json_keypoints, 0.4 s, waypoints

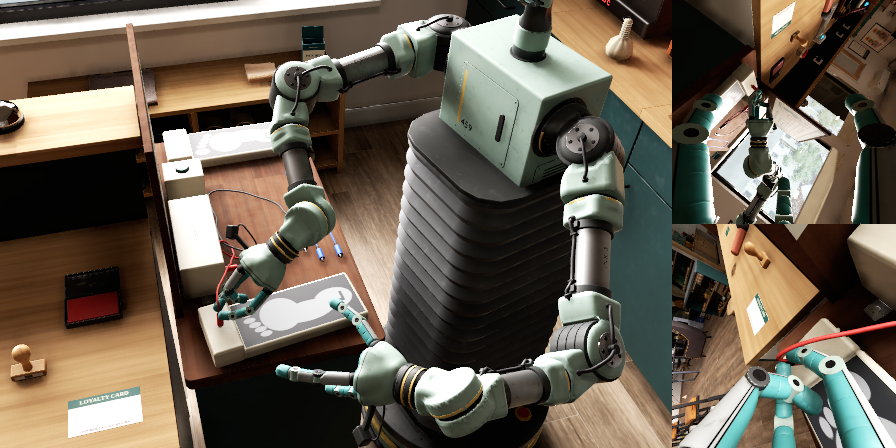R 692 15 94, 80 0 -60, -60 -4 -80, 18, tips 0 28 103, 10 6 147, -10 5 147. L 630 285 231, 44 -85 -28, 86 30 42, 142, tips 0 82 147, 71 -41 147, -71 -41 147. Base. Camera 955 855 1122, -38 -62 -68, -87 50 3
{"right": {"points": [595.4, 15.7, 166.2, 702.9, 16.1, 109.6, 680.2, 14.4, 79.3], "thumb": [0.0, 28.1, 102.8], "index": [10.1, 5.5, 147.4], "middle": [-9.9, 5.2, 147.3]}, "left": {"points": [577.8, 387.1, 264.7, 699.8, 309.1, 264.7, 561.0, 260.5, 196.5], "thumb": [0.0, 82.0, 146.6], "index": [71.1, -41.0, 146.5], "middle": [-71.1, -41.0, 146.6]}, "base": [0.0, 0.0, 0.000]}

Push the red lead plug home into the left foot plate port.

{"right": {"points": [594.9, 15.7, 165.8, 697.9, 15.8, 103.3, 685.1, 14.9, 85.9], "thumb": [0.0, 28.1, 101.3], "index": [1.8, 2.5, 142.7], "middle": [-2.1, 3.9, 143.8]}, "left": {"points": [576.9, 386.4, 265.4, 699.0, 308.4, 265.4, 560.2, 259.8, 197.2]}, "base": [-0.1, -0.1, 0.000]}
